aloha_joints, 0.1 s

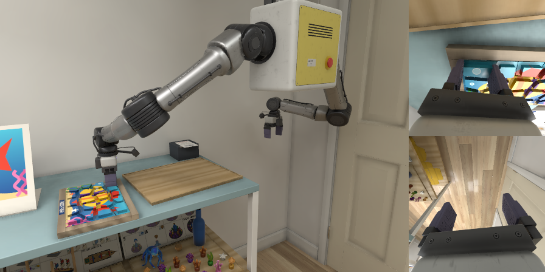R joints -8 38 -7 118 37 -101 22, 338 -356 940, 0 0 -100, 0 -100 0, 94. L joints 9 59 -25 80 61 -73 -108, 408 554 896, 0 0 -100, -93 37 0, 50. Torso joints 520. Base. Camera -565 893 1287, 75 -62 -23, -64 -77 -2
[0.160, 1.027, -0.435, 1.396, 1.059, -1.269, -1.877, 0.53, -0.135, 0.658, -0.121, 2.056, 0.638, -1.755, 0.386, 1.00, 0.520, 0.000, 0.000, 0.000]

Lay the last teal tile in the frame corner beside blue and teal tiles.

[0.162, 1.020, -0.439, 1.386, 1.054, -1.264, -1.882, 0.49, -0.134, 0.658, -0.122, 2.056, 0.638, -1.755, 0.386, 1.00, 0.520, 0.000, 0.000, 0.000]
